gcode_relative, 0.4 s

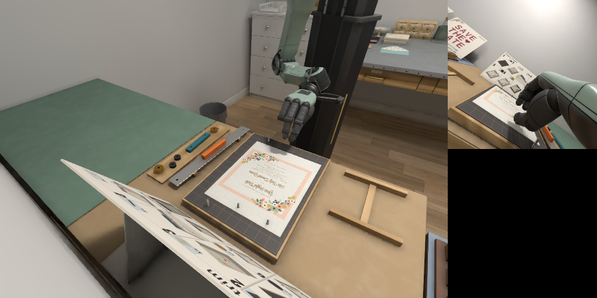R 342 322 80, 58 33 -74, 65 37 67, 16, tips 20 38 149, 31 74 150, 8 74 150, -13 49 80. Base. Camera 749 751 476, -31 -72 -62, -91 41 -4

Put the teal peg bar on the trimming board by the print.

G91 G1 X-0.5 Y0.0 Z5.1 A0.0 B0.0 C0.0 S16.3
